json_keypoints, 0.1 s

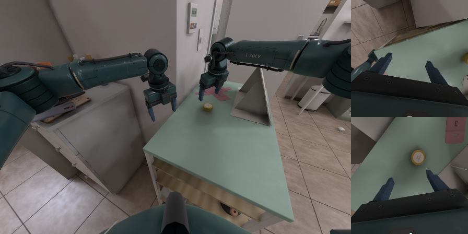R 624 -163 136, 27 -2 -96, 45 -88 14, 86. L 511 49 109, 9 -5 -99, 54 -84 9, 90. Base. Head 0 39. Camera 115 0 409, 78 0 -63, 0 -100 0
{"right": {"points": [591.1, -161.2, 251.1, 600.1, -116.4, 128.2, 647.6, -209.9, 143.2]}, "left": {"points": [499.7, 54.8, 228.8, 540.8, 2.9, 114.6, 481.4, 95.0, 104.3]}, "base": [0.0, 0.0, 0.000], "head": [-0.002, 0.680]}

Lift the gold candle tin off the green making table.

{"right": {"points": [614.0, -167.8, 228.5, 644.4, -117.2, 111.3, 655.5, -222.5, 116.6]}, "left": {"points": [506.5, 34.5, 219.3, 531.0, -27.9, 105.5, 513.6, 80.3, 95.7]}, "base": [0.0, -0.1, 0.000], "head": [0.000, 0.681]}
